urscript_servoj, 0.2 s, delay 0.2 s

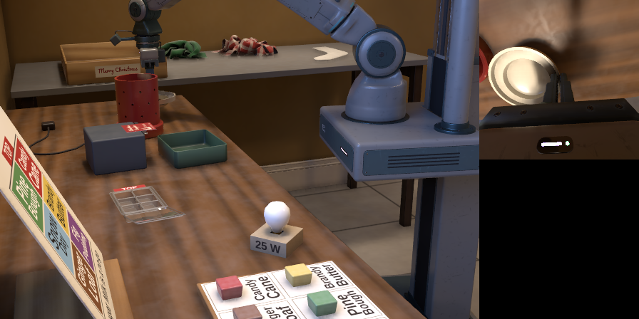R joints 11 50 -27 73 23 63 134, 618 -281 70, -1 0 -100, 9 -100 0, 4. Torso joints 432. Camera 530 1412 421, -9 -94 -32, -99 10 -2
servoj([0.1975, 0.8666, -0.4784, 1.2707, 0.4009, 1.1066, 2.3370])
rq_move(245)
set_torso([0.432])

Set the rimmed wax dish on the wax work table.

servoj([0.2008, 0.8907, -0.4691, 1.2891, 0.4141, 1.0641, 2.3268])
rq_move(255)
